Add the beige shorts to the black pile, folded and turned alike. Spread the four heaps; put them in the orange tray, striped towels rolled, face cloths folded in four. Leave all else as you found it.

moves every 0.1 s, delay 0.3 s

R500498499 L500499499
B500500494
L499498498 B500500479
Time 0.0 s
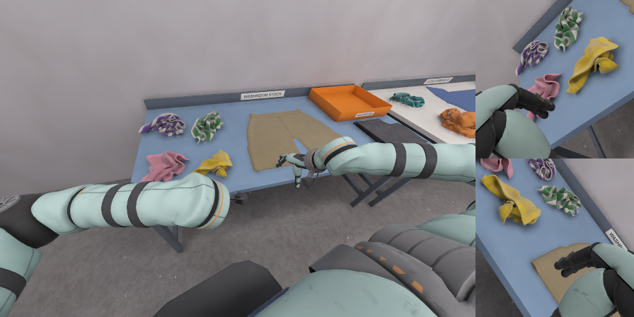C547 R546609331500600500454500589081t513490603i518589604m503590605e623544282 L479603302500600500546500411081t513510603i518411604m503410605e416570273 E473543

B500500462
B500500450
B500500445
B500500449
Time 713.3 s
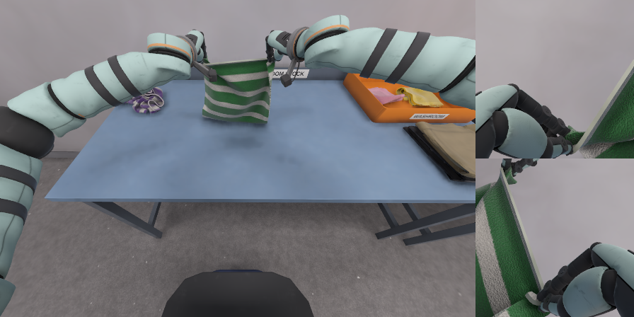C553 R524552383499575567438447558000t511534604i518537604m503543606e594529291 L472552383500574567487566426000t512468605i519456606m504459606e408547295 E500540

R501497509 L499498508 B490500500
R502498508 L501498507 B491500500
R501498506 L500499507 B492500500
R501498505 L499499506 B493500500
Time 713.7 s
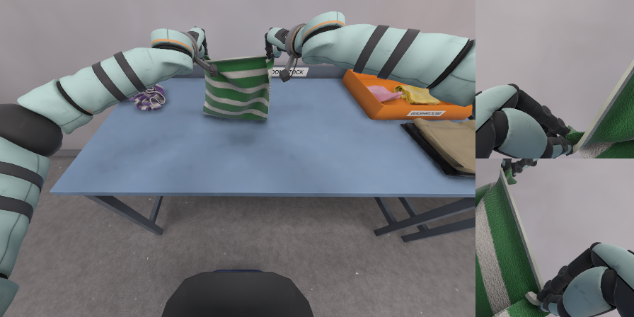C553 R524551388500574567438447558000t511534604i518537604m503543606e591529292 L472552388500574567487566426000t512468605i519456606m504459606e411547296 E500540

R501498504 L499498504 B495500500
R500498503 L499498503 B496500500
R501499502 L500498502 B497500500
R501499500
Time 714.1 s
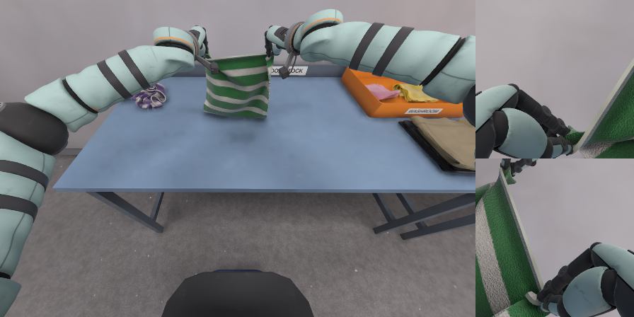C553 R524551391500574567438447558000t511534604i518537604m503543606e588529293 L472552391500574567487566426000t512468605i519456606m504459606e413547297 E500540

L499498499
hold
hold
hold
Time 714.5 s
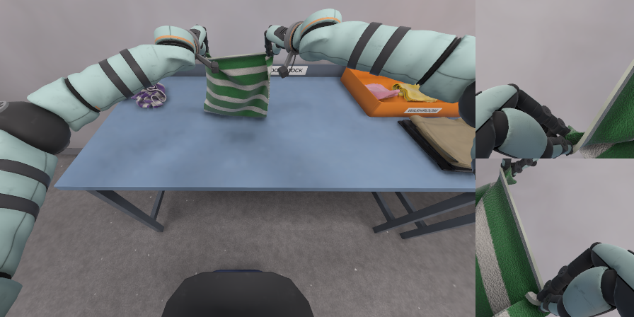C553 R524551393500574567438447558000t511534604i518537604m503543606e587529294 L472551392500574567487567427000t512468605i519456606m504459606e414547297 E500540

R500498498 L500498498
hold
R501501496499500499500 L499500497500500500500
R501508488496498498500 L499508489499500499500
R501515481492496497500 L500515480497499499500
R501517478491495497500 L500518477496499500500
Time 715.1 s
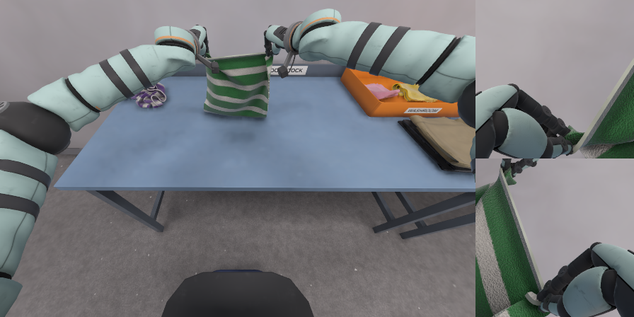C553 R524552392500574567438447558000t511534604i518537604m503543606e587529293 L472552392500574567487567427000t512468605i519456606m504459606e414547297 E500540

R501518477490495497500 L500519477496499499500
R501520477490496497500 L500520478496499499500
R501519478490496497500 L500520478496499499500
R501519478490495496500 L500519478496498499500e493508496
